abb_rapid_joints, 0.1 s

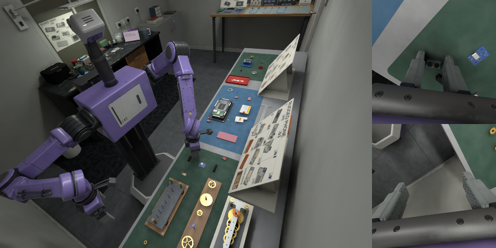R joints 148 99 43 127 43 130 -91, 368 -390 142, 0 0 -100, 97 -25 0, 94. L joints 131 0 29 103 -26 -43 -74, 461 73 15, 0 0 -100, 69 -73 0, 33. Torso joints 711. Base. Camera 836 -328 801, -50 49 -71, 79 60 -14
T_ROB_R: MoveAbsJ [148.5,99.0,42.8,127.2,43.3,129.8,-90.6], vmax, fine, tool0;
T_ROB_R: g_MoveTo 94.0;
T_ROB_L: MoveAbsJ [130.8,0.0,28.8,103.2,-26.3,-43.4,-74.3], vmax, fine, tool0;
T_ROB_L: g_MoveTo 32.9;
Set_torso [711.0];
Set_base [0.0,0.0,0.0];

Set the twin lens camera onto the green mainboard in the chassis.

T_ROB_L: MoveAbsJ [130.7,0.0,28.8,103.2,-26.3,-43.4,-74.3], vmax, fine, tool0;
T_ROB_L: g_MoveTo 19.0;
Set_base [0.1,0.0,0.0];
